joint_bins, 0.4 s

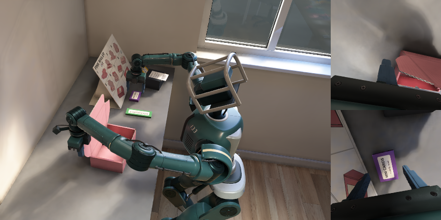R joints 116 72 -118 87 98 -87 106, 452 -473 906, 1 1 -100, -100 6 -1, 81. L joints 117 21 -114 56 -62 93 -156, 584 185 1030, 0 0 -100, -11 -99 0, 0. Torso joints 310. Base. Camera 245 1042 2031, 1 -77 -64, -99 -8 9

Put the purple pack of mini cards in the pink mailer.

121 127 114 130 128 150 131 163 128 128 128 128 128 128 128 0 128 128 128 128
